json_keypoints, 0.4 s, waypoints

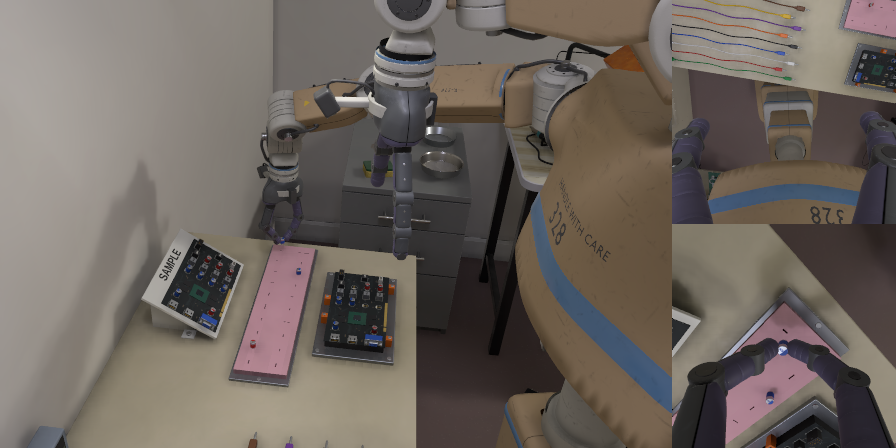R 438 -556 55, 0 0 -100, -87 -50 0, 6, tips 0 -12 145, 0 10 146. L 347 9 470, 0 0 -100, 0 -100 0, 126, tips 0 75 146, 0 -74 147. Base. Camera 493 626 848, -12 -83 -54, -99 11 6
{"right": {"points": [437.6, -556.0, 174.9, 449.1, -549.5, 54.9, 426.9, -562.3, 54.8], "thumb": [0.0, -12.4, 145.2], "index": [0.0, 9.9, 146.1]}, "left": {"points": [347.6, 8.3, 590.1, 347.2, -64.4, 469.9, 347.2, 81.7, 470.4], "thumb": [0.0, 74.6, 146.0], "index": [0.0, -74.1, 146.5]}, "base": [0.0, 0.0, 0.000]}

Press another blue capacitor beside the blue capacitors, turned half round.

{"right": {"points": [402.8, -512.0, 184.9, 412.3, -513.7, 64.9, 392.6, -510.1, 64.9], "thumb": [0.0, -8.7, 143.7], "index": [0.0, 2.1, 142.5]}, "left": {"points": [347.1, 8.6, 590.4, 346.9, -64.2, 470.2, 347.0, 81.9, 470.5]}, "base": [0.3, -0.1, 0.001]}
